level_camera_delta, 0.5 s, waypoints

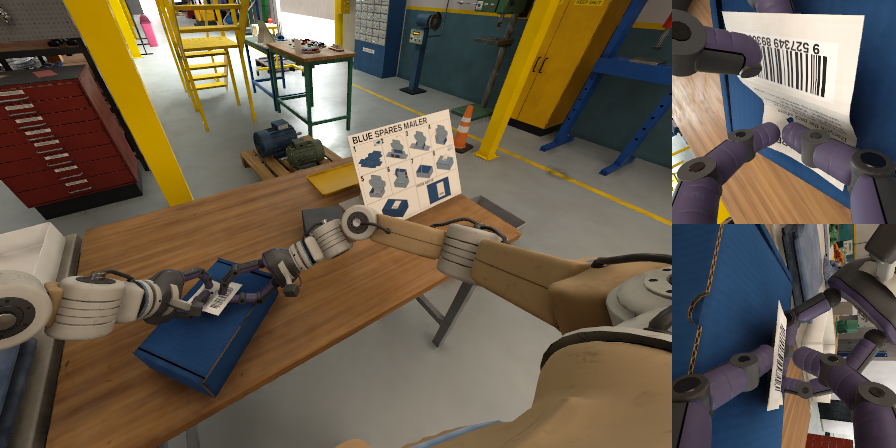R -213 463 310, -88 31 -36, -36 -93 8, 10, tips 0 -13 145, 0 14 146. L -277 486 334, 17 76 62, -20 65 -74, 1, tips 0 7 144, 0 -10 146. Base. Head -31 41. Camera 578, 0 66 75, 100 0 0

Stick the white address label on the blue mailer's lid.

R500500500500500500509t500492501i500501501 L499503499500500500514t500515506i500500500 B500500500
